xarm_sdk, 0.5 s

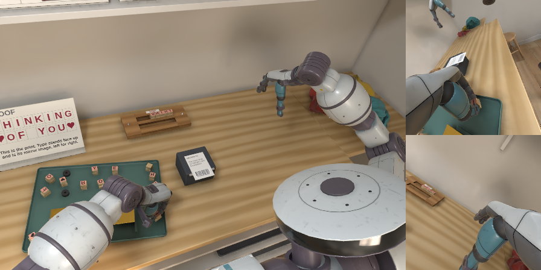R 720 -282 245, 0 0 -100, 100 0 0, 119, tips 21 -14 152, 30 130 154, 6 130 155. L 510 235 40, 0 0 -100, -45 89 0, 3, tips 21 -41 153, 24 -75 155, 9 -54 84. Base. Camera -13 418 1018, 60 -35 -72, -39 -91 12
right.set_servo_cartesian([720.2, -282.1, 245.4, -180.0, 0.0, 90.0])
right.set_gripper_position(850)
right.move_thumb(21.3, -13.6, 151.9)
right.move_index(30.0, 129.6, 153.6)
right.move_middle(5.7, 130.3, 154.5)
left.set_servo_cartesian([509.7, 234.9, 40.3, 179.8, -0.1, -153.0])
left.set_gripper_position(22)
left.move_thumb(20.8, -41.0, 152.9)
left.move_index(23.7, -74.6, 154.9)
left.move_middle(8.6, -54.5, 84.0)
base.move(0.0, 0.0, 0.0)

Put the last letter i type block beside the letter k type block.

right.set_servo_cartesian([719.9, -282.2, 245.5, -180.0, 0.0, 90.0])
left.set_servo_cartesian([552.2, 224.3, 92.0, 179.5, -0.6, -146.8])
left.set_gripper_position(0)
left.move_thumb(22.7, -56.0, 148.7)
left.move_index(26.0, -59.5, 149.9)
left.move_middle(8.6, -54.5, 78.8)
base.move(-0.1, 0.1, 0.0)
